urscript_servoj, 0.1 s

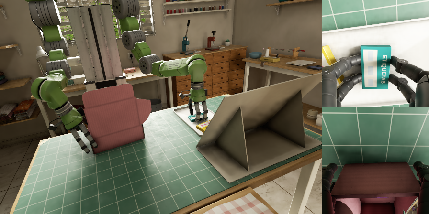R joints -5 -8 52 51 161 118 -41, 493 -76 42, -5 34 -94, -99 -14 0, 126, tips 19 -74 147, 18 74 146, -18 78 144, -18 -76 145. L joints 32 10 18 72 137 124 103, 462 432 18, 0 0 -100, -100 5 0, 45, tips 18 30 146, 18 -30 146, -18 -30 146, -18 31 146. Torso joints 825. Base. Camera 1206 88 453, -89 19 -41, 25 96 -9
servoj([-0.0830, -0.1358, 0.9041, 0.8859, 2.8021, 2.0583, -0.7197]) # right
rq_move(0) # right
set_thumb([0.019, -0.074, 0.147]) # right
set_index([0.018, 0.074, 0.146]) # right
set_middle([-0.018, 0.078, 0.144]) # right
set_ring([-0.018, -0.076, 0.145]) # right
servoj([0.5501, 0.1694, 0.3195, 1.2524, 2.3915, 2.1565, 1.7937]) # left
rq_move(164) # left
set_thumb([0.018, 0.030, 0.146]) # left
set_index([0.018, -0.030, 0.146]) # left
set_middle([-0.018, -0.030, 0.146]) # left
set_ring([-0.018, 0.031, 0.146]) # left
set_torso([0.825])
set_base([0.000, 0.000, 0.0000])

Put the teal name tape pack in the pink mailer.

servoj([-0.0875, -0.1529, 0.8905, 0.9023, 2.8161, 2.0184, -0.7047]) # right
set_middle([-0.018, 0.033, 0.154]) # right
set_ring([-0.018, -0.037, 0.154]) # right
servoj([0.5484, 0.1566, 0.3513, 1.2668, 2.3571, 2.2139, 1.7596]) # left
rq_move(195) # left
set_thumb([0.018, 0.017, 0.143]) # left
set_index([0.018, -0.012, 0.141]) # left
set_middle([-0.018, -0.012, 0.141]) # left
set_ring([-0.018, 0.013, 0.141]) # left
set_base([0.000, 0.000, 0.0001])
